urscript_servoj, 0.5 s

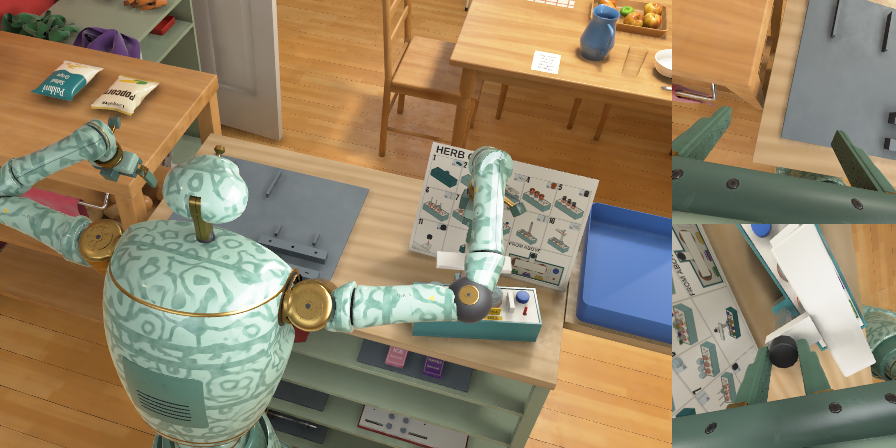R joints 149 79 -106 89 -148 157 41, 440 -518 237, 1 1 -100, -99 11 -1, 29. L joints 123 89 -63 144 150 -126 102, 362 332 227, 44 -1 -90, 0 -100 1, 110. Torso joints 200. Base. Camera -713 -537 1391, 67 20 -72, 31 -95 2
servoj([2.5956, 1.3755, -1.8526, 1.5599, -2.5897, 2.7317, 0.7104]) # right
rq_move(188) # right
servoj([2.1466, 1.5465, -1.0972, 2.5129, 2.6258, -2.2021, 1.7744]) # left
rq_move(0) # left
set_torso([0.200])
set_base([0.000, 0.000, 0.0000])

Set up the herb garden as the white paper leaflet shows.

servoj([2.5847, 1.3679, -1.8489, 1.5405, -2.5970, 2.7431, 1.7379]) # right
rq_move(255) # right
set_base([0.000, 0.000, -0.0002])
